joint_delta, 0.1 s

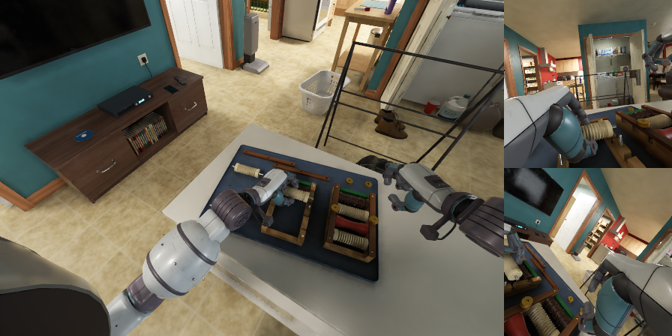R joints 63 69 -64 126 23 -36 53, 640 -208 961, 34 17 -92, 83 41 38, 11, tips 24 36 134, 26 81 135, 8 55 93. L joints 13 21 -18 121 16 -37 31, 609 50 857, 39 -52 -76, -89 -1 -46, 17, tips 21 -33 153, 23 -83 154, 9 -56 78. Torso joints 506. Camera 171 28 1472, 61 23 -76, 36 -93 0

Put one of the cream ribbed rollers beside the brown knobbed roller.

R500500500500500500500501t500500499i499500500m500500500 L490497499485498526497485t501487497i502512497m500500500
